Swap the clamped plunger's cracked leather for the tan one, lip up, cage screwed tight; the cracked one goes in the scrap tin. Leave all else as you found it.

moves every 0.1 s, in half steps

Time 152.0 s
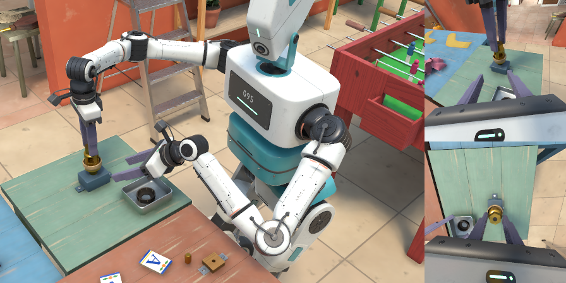C538 R426735530500600500443500582043e452685598 L450740514423557529536500593070e552735449

R500500500500450500460
R500500500500484500460
hold
hold
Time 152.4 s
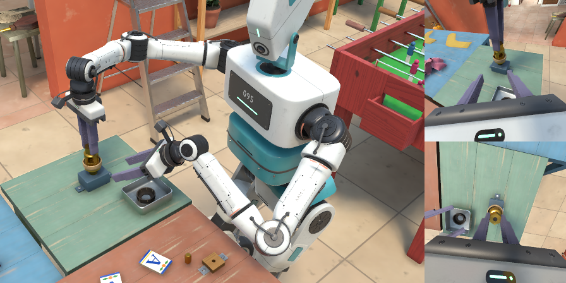C538 R426735530500600500432500573030e452685598 L450740514423557529536500593070e552735449

R500500500501500502490
R500500500501500502490
R500500500502500499490
hold
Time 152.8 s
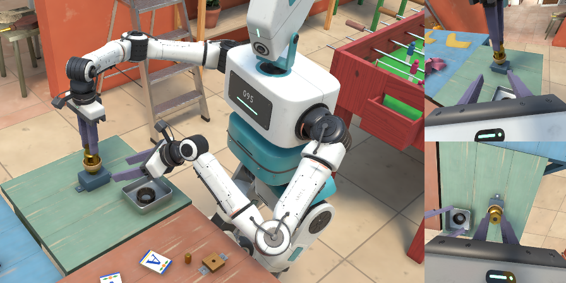C538 R426735530500600500432500573030e452685598 L450740514423557529536500593070e552735449

hold
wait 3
R500500500500550500500
R500500500500600500500
R500500500500618500500
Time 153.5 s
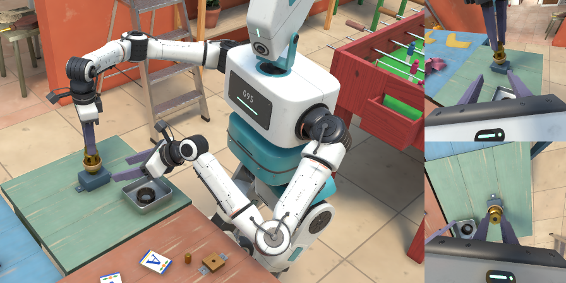C538 R426735530500600500473500596030e452685598 L450740514423557529536500593070e552735449

R500500500500618500500
R500500500500620500500
R500500500500620500500e501492502
R500500500500620500500
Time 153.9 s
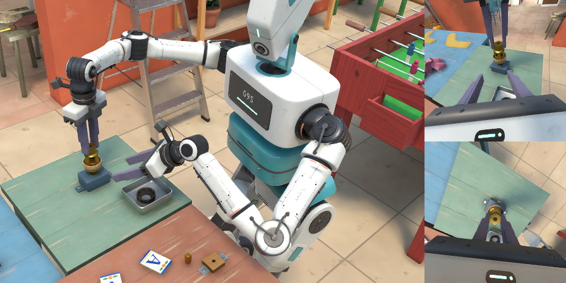C538 R426735530500600500558500582030e452684598 L450740514423557529536500593070e552735449

R500500500500620500500
R500500500500620500500
R500500500500618500500
R500500500500618500500
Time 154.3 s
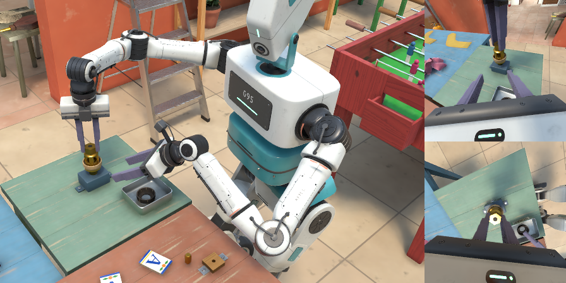C538 R426736530500600500600500506030e452684599 L450740514423557529536500593070e552735449

R500500500500620500500
R500500500500620500500
R500500500500620500500
R500500500500620500500
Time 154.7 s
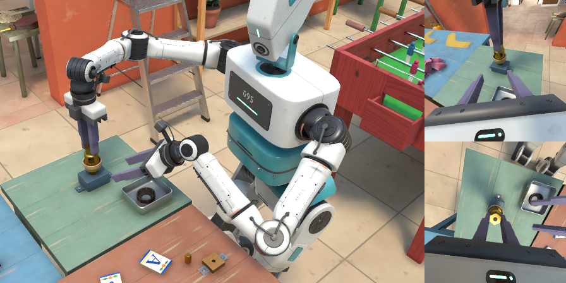C538 R426736530500600500567500426030e452683599 L450740514423557529536500593070e552735449

R500500500500620500500
R500500500500620500500
R500500500500620500500
R500500500500620500500e501490502
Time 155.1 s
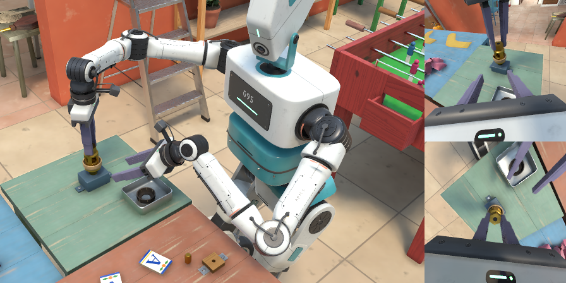C538 R426736530500600500484500401030e452683598 L450740514423557529536500593070e552735449

R500500500500620500500
R500500500500618500500
R498500501500616500500
R498500501500606500500
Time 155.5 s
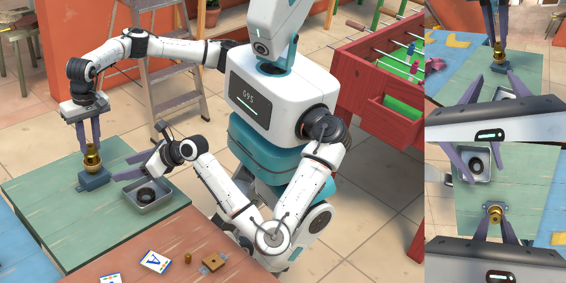C538 R426736530500600500414500449030e452682599 L450740514423557529536500593070e552735449

R500500500500586500513
R500500500500550500500
R500500500500518500500
hold
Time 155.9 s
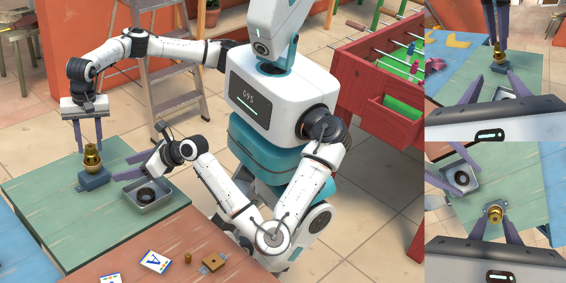C538 R426736530500600500402500478043e452682599 L450740514423557529536500593070e552735449

R500500500500490500500
R500500500500450500500
R500500500500406500500
R500500500500384500500
